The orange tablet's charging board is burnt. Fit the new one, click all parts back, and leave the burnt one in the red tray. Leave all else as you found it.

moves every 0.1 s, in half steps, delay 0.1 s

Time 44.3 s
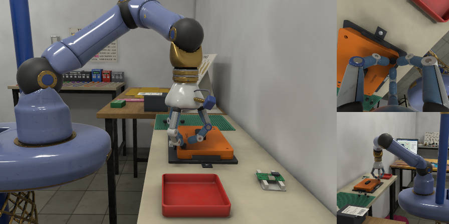C513 R510554390500600500400500500020t500482633i515509632m484509633e470468457

R498514499
hold
hold
Rt500502500i498498500m503499500
Rt500505500i496497500m504498500
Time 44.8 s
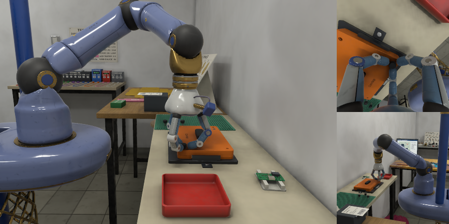C513 R510557390500600500400500500020t500482633i515509632m484509633e471469457

hold
Rt500504500i496498500m504497500
Rt500500499i499500499m501499499
Rt500504496i494497495m506496495
Rt500509493i488493490m512493490
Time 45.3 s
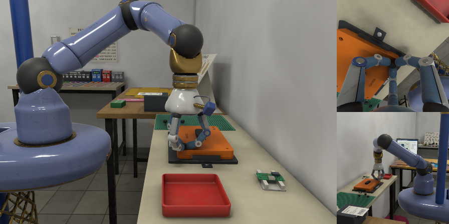C513 R510557390500600500400500500013t500485633i512507633m487508633e471469457

Rt500512492i485491488m516491488
Rm515491489
Ri487492490
hold
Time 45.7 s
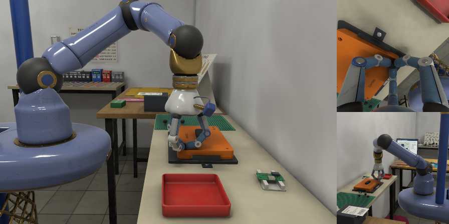C513 R510557390500600500400500500010t500487632i511506631m488507632e471469457

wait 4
R502496501
Re501506504
R500498500
hold
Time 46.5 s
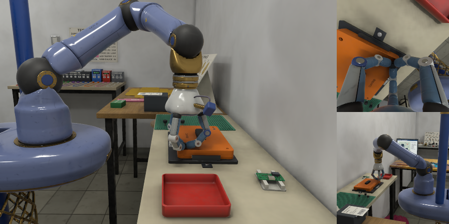C513 R510557390500600500400500500010t500487632i511506631m489507632e471470458

R500498500500496500500
R500496500500478500500
R500494500500454500500
R501494498500426500500
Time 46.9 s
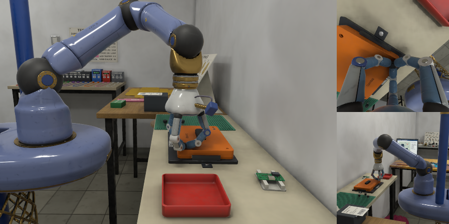C513 R510557390500600500401500490010t500487632i511506631m489507632e471469457

R501494498500406500500e484466478
R501494498500396500500
R500496500500394500500
R500496500500394500500
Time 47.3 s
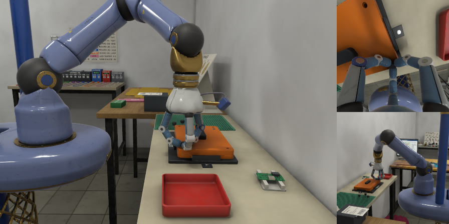C513 R510556390500600500429500430010t500487632i511506631m488507632e468463452

R500496500500394500500e479464468
R500496500500394500500
R498496499500394500500
R499496497500394500500m514490488e480470464
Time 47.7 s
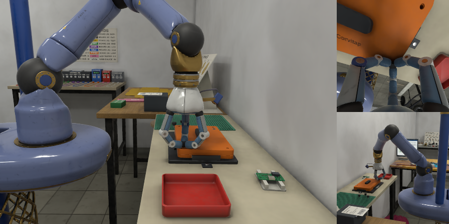C513 R510556390500600500507500400010t500487632i511506631m489507632e463453443

R501496498500394500500
R501496498500394500500
R499496497500394500500
R499496497500394500500e485480468
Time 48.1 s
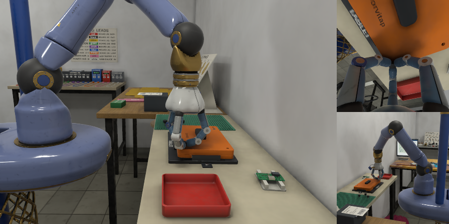C513 R510556390500600500575500434010t500487632i511506631m488507632e459448435

R501496498500394500500
R501496498500394500500
R501496498500394500500
R501496498500394500500
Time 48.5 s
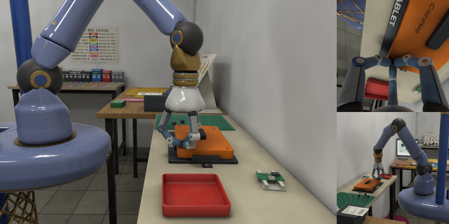C513 R510555390500600500600500495010t500487632i511506631m488507632e457445430

R501496498500394500500e489492475
R501498498500394500500
R501498498498394499500
R501498498498394499500
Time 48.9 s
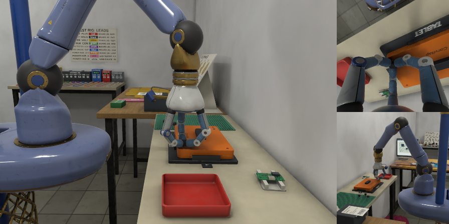C513 R510555390501600500569500573010t500487632i511506631m488507632e454443422

R498498499499394502500
R498498499499394502500i488493492
R500498500500398500500
R500498500500416500500e497498491
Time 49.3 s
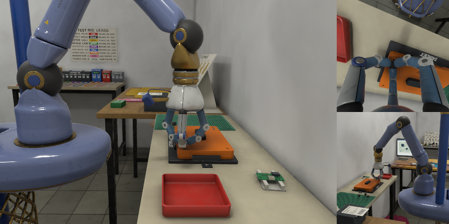C513 R510554390500600500500500600010t500487632i511506631m488507632e452442417

R500498500500438500500
R499500502500466500500
hold
hold
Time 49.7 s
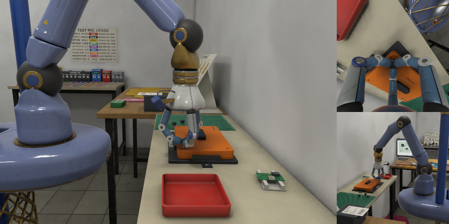C513 R510554390500600500471500596010t500487632i511506631m488507632e452441417

hold
R500482500500500500500t500509494i489493492m512491489
R501466509500496500500i490494493m511491490
R507466544500486500500t500508495i490494494m511491491
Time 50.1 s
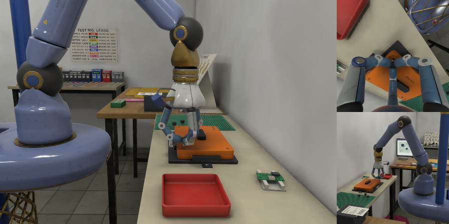C513 R510552390500600500471500596010t500487632i511506631m488507632e451441417

R512476584500474500500i491495494m510492492
R515488608499466502500t500508495
R514496616499464502500i491495494m509492492
R516500619500464500500t500507495
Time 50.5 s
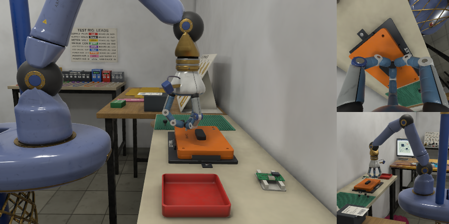C513 R513548411500600499450501587010t500487632i511506632m488507632e447439421

R516500619502464501500
R516500619502462501500i492495494
R516500619502462501500i492495495m509493493
R516500619503462499500e514512540
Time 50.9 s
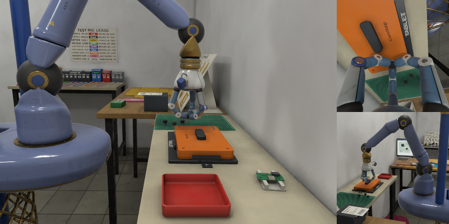C513 R516548432499600499431500572011t500486632i511506632m488506632e448441426

R515504614503464499500
R513524601500468500500
R511544582500474500500
R508552547503486499500
